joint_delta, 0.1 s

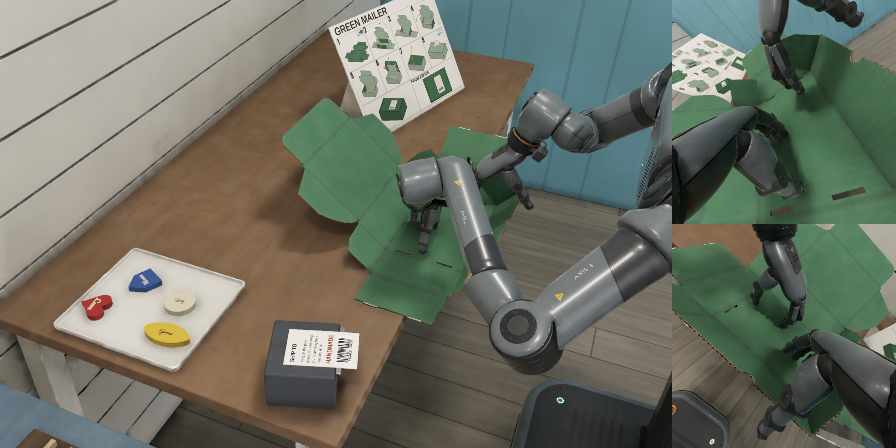R joints 30 36 -51 144 31 -114 73, 373 -44 845, -25 -2 -97, 96 9 -25, 96, tips 17 -13 122, 29 106 123, 6 107 125, -18 107 121. L joints 34 46 -38 117 73 -72 -23, 495 52 799, 1 0 -100, -16 99 0, 67, tips 17 -6 124, 27 -88 125, 6 -90 124, -17 -91 121. Torso joints 544. Base. Camera 220 1181 1682, 31 -74 -60, -92 -39 1

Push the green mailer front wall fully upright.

R489507485474482534488500t500499499i500500500m500500500r500500500 L496499492493495501494504t500503500i500498500m500500500r500500500 T499 B500500500
